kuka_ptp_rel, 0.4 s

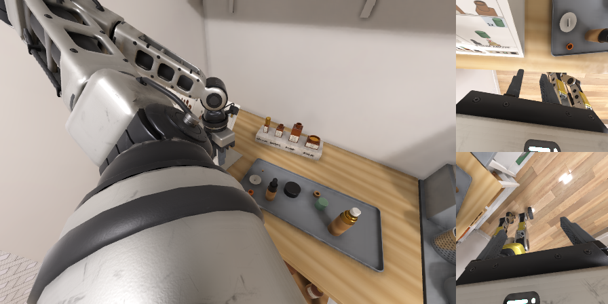R joints -4 122 31 125 -50 91 -135, 292 -278 362, 0 0 -100, 0 -100 0, 110. L joints 44 129 -71 140 93 -57 -147, 174 422 152, 0 1 -100, 29 -96 -1, 34. Torso joints 476. Base. Head 68 43. Camera 71 77 514, 27 67 -69, 93 -38 0

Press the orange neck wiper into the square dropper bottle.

L: PTP_REL {A1 -3.56, A2 -10.22, A3 2.16, A4 -0.08, A5 -8.33, A6 -0.92, A7 3.47}
